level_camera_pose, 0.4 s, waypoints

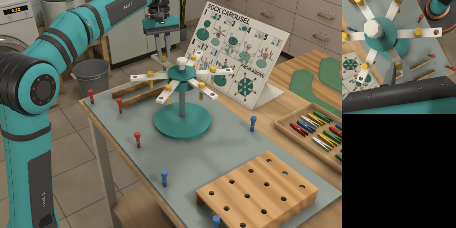R -39 568 1074, 8 96 -25, -96 0 -28, 17. Camera 807, -2 61 79, 100 3 0
R490642518508596475404500472017

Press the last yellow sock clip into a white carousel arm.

R490646518508596475404500472000
